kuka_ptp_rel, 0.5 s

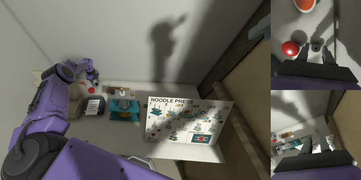R joints 156 42 66 90 83 108 3, 499 -199 575, 50 5 -87, 11 -99 0, 28. L joints 96 39 19 40 135 68 42, 569 547 26, -1 0 -100, 99 -11 0, 46. Torso joints 743. Base. Camera 121 25 692, 58 20 -79, 33 -94 0

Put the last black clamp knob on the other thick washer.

R: PTP_REL {A1 -0.03, A2 -0.05, A3 0.00, A4 -0.05, A5 0.01, A6 -0.01, A7 0.00}
L: PTP_REL {A1 -1.28, A2 -0.27, A3 0.57, A4 -1.19, A5 0.29, A6 0.08, A7 -0.35}
